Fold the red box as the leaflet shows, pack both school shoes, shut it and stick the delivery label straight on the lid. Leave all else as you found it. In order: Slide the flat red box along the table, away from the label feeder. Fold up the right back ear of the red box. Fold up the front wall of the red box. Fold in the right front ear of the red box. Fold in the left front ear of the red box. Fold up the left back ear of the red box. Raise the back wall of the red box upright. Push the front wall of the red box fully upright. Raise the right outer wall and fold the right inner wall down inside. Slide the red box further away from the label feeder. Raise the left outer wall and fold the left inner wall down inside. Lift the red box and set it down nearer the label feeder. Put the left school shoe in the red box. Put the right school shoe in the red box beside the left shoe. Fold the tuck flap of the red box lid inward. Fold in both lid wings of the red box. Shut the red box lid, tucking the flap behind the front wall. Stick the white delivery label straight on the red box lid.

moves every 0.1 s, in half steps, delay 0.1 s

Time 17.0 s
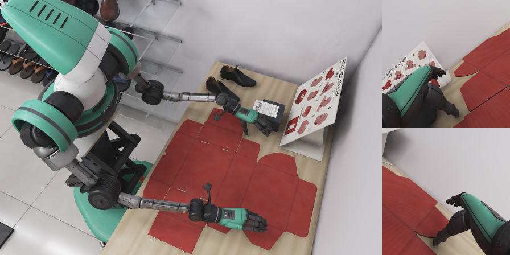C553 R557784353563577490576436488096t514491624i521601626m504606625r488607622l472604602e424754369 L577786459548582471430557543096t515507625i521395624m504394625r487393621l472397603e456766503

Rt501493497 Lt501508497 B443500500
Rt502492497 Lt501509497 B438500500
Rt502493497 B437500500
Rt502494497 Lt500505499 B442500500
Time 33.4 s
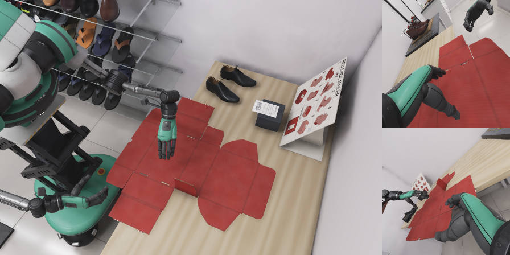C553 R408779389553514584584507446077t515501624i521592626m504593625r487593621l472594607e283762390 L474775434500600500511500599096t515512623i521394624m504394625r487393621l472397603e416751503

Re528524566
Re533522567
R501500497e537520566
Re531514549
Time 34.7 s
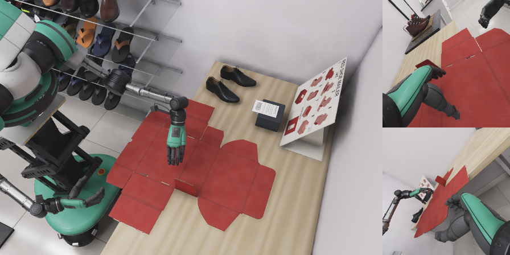C553 R401792394554493584584510447077t515501624i521592626m504593625r487593621l472594607e288767410 L485783430499600500511500599096t515512623i521394624m504394625r487393621l472397603e421744496

R503532514507500496500 L509556497
L500536500
L497534503
L498534501
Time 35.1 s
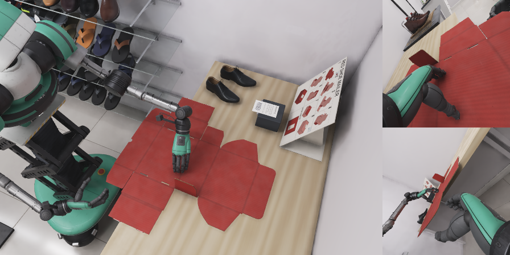C553 R402802398553482583585510448077t515501624i521592626m504593625r487593621l472594607e293769407 L488793428500600498510502599096t515512623i521394624m505394624r487393621l472397603e422741492

R503502497 Lm499500501
Lm498499502
hold
hold
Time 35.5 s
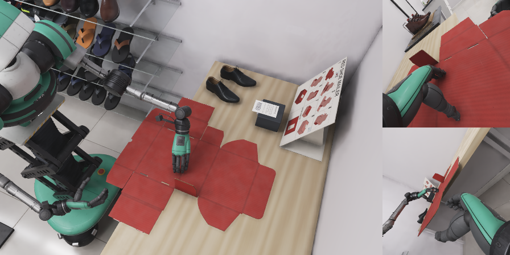C553 R401802398553483583585510448077t515501624i521592626m504593625r487593621l472594607e292768407 L488793428501600497510503599096t515514622i521394624m506395624r487393621l472397603e421741492

L497532503t500497501m497498502
hold
R508502497 Lm496498502
Lt500496501m496497502
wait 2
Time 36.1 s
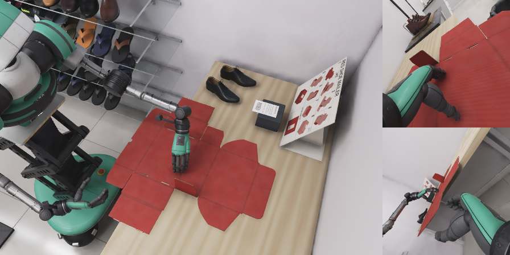C553 R402802398553483583585510448077t515501624i521592626m504593625r487593621l472594607e293769407 L488793428501600496511503599096t515514623i521394624m505395625r487393621l472397603e421742492

hold
Lt500496502
Re494498489 Lm496497502
Re485494467 Lm496497501
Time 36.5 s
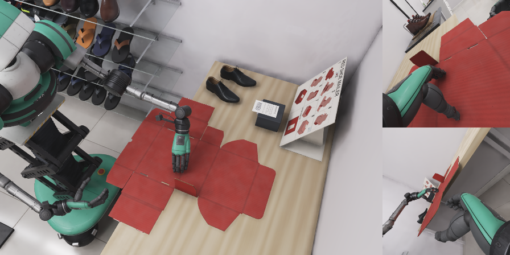C553 R402802398553483583585510448077t515501624i521592626m504593625r487593621l472594607e293769407 L488793428501600496511504599096t515513623i521394624m505394625r487393621l472397603e421742492

R503502497e480490447 Lm495496501
Re480486441 Lt501496501
Re485484444
R510504511503500501500
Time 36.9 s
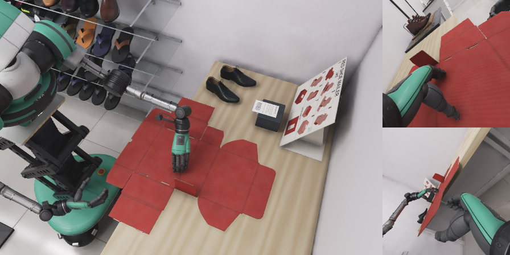C553 R402801398553483583585510448077t515501624i521592626m504593625r487593621l472594607e290767399 L488793428501600496511504599096t515513623i521394624m504394626r487393621l472397603e421742492

R525506536504500499500
R539506561506498498500 Lm495496500
R547504573505496496500 Lt501495501
R547502577508496497500e533516531
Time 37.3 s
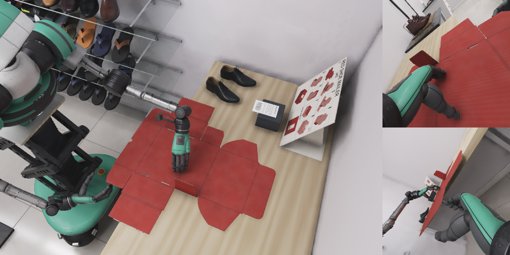C553 R406802406552480583585510449077t515501624i521592626m504593625r487593621l472594607e292767398 L488793428501600496511504599096t515513623i521394624m504394626r487393621l472397603e421741492

R545500578506496498500e532514527
R542494577506496498500e528510528
R542488577e525508532 Lt501494501m498500501
R535474568503496501500e511504520 Lt500493501
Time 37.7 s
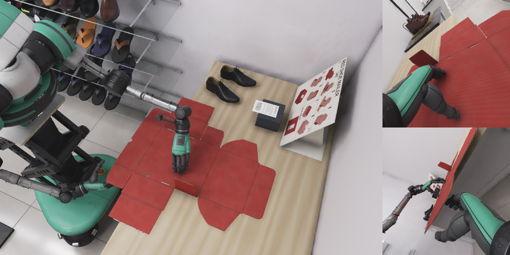C553 R415801422549475583587510452077t515501624i521592626m504593625r487593621l472594607e298770404 L488793428501600497511503599096t516513622i521394624m501390625r487393621l472397603e422741492

R526454553499492504500 Lt500494501m500502502
R523436537493486511500 Lt500495501m500504502
R525424532484482516500 Lm501505502
R533422525476482516500i502499500 Lt499495501m501506502
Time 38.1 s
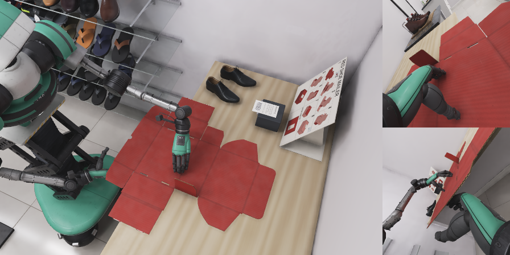C553 R419791433545480587589514457077t515501624i519593625m504593625r487593621l472594607e298770403 L489793428502600498510502599096t516513622i521394624m502390625r487393621l472397603e422741492

R541428516473482513500 Lm501506502
R544438506472484511500 Lm502506502
R545452496476490510500i503500500
R544466487480494511500i503500500 Lm502507502
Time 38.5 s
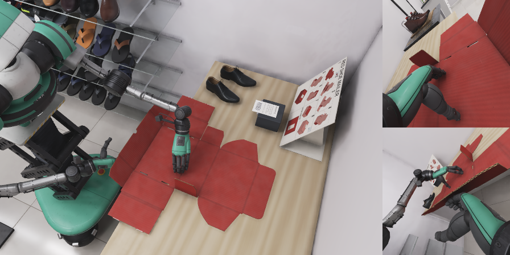C553 R426778437535499594592516465076t515501624i519591625m504593625r487593621l472594607e307765374 L489793428502600499510501600096t516514622i521394624m502390625r487393621l472397603e422741492

R543472484485496511500i503501500 Lt498494501m502508502
R546476479485498511500i501501500
R555482475485500513500i499501500 Lm502509503
R561486473485500518500m502502500 Lt498494501m503510503
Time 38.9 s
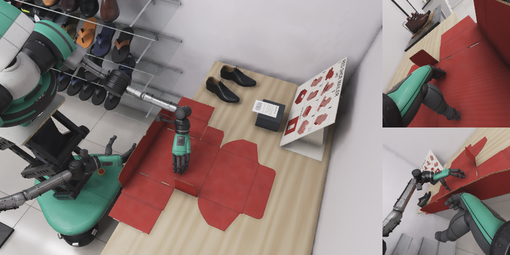C553 R433773436533511594592520465075t515501624i522592625m503591625r487593621l472594607e329745350 L489793428502600498510502600096t516513622i521394624m503390624r487393621l472397603e422741492

R565488472486502521500m502503500 Lm503511503
R568494469485504526500e602378489
R568500471488506527500e599378507 Lm503512503
R561504473487506525500m501503499e587390520 Lm503513503
